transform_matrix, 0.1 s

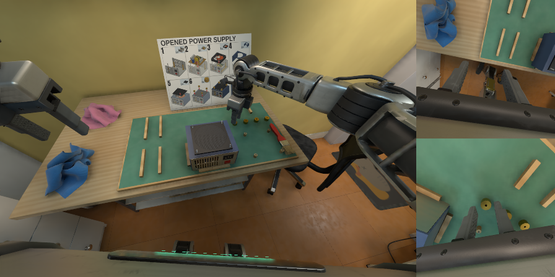R 553 -94 54, 0 -1 -100, 85 -52 0, 31. L 280 293 260, 16 3 -99, 23 -97 0, 61. Base. Head 3 51. Camera 116 4 458, 62 3 -78, 5 -100 0
right matrix: 0.519 0.855 -0.003 0.553 0.855 -0.519 -0.005 -0.094 -0.006 0.000 -1.000 0.054; gripper: 0.031
left matrix: 0.959 0.233 0.160 0.280 0.230 -0.972 0.034 0.293 0.163 0.004 -0.987 0.260; gripper: 0.061
base: 0.000 0.000 0.000
head: 0.046 0.895

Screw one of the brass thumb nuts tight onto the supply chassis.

right matrix: 0.520 0.854 -0.003 0.554 0.854 -0.520 -0.005 -0.094 -0.006 0.000 -1.000 0.052
left matrix: 0.959 0.233 0.160 0.281 0.231 -0.972 0.034 0.293 0.164 0.004 -0.987 0.260
head: 0.045 0.895
